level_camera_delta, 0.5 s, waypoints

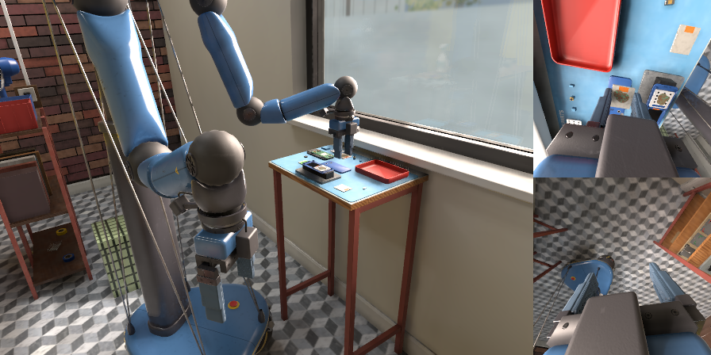R -77 384 452, 0 100 0, -38 0 -93, 94. L 242 427 1178, -1 100 0, -85 -1 -52, 37. Base. Camera 495, -2 39 92, 100 6 0

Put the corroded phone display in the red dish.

R500500500 L599523498500500499495 B500500500
